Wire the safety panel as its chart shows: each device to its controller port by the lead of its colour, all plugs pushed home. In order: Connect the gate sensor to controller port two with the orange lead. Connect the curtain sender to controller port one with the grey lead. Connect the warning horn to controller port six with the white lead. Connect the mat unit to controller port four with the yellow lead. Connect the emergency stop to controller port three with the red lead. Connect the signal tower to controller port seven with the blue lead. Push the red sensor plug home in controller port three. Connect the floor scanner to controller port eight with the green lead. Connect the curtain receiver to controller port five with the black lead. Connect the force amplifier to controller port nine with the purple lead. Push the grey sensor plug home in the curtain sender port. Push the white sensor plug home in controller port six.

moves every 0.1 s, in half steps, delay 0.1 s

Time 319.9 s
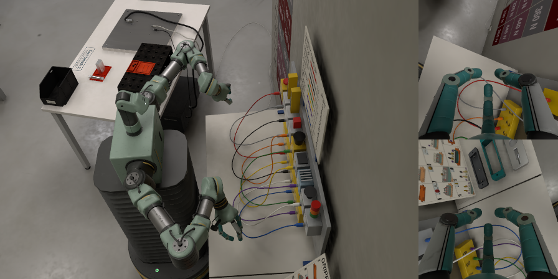C552 R483885426533583454451556567028t500478647i519511647m481511647e439830388 L480885616531582547546443568028t500522647i519489647m481489647e433838653

done
